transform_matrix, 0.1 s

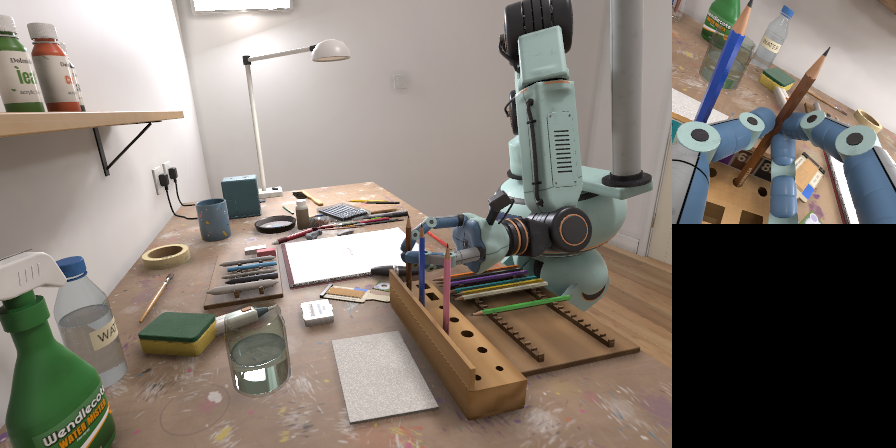R 470 403 106, 100 1 0, 1 -100 0, 4, tips 0 -15 148, 7 3 146, -7 3 146. Base. Camera 669 903 328, -16 -94 -30, -98 19 -7
matrix: 0.004 0.007 1.000 0.470 0.004 -1.000 0.007 0.403 1.000 0.004 -0.004 0.106; gripper: 0.004; thumb: 0.000 -0.015 0.148; index: 0.007 0.003 0.146; middle: -0.007 0.003 0.146
base: 0.000 0.000 0.000

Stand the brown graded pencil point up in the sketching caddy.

gripper: 0.013; thumb: 0.000 -0.020 0.147; index: 0.011 0.005 0.146; middle: -0.011 0.005 0.146
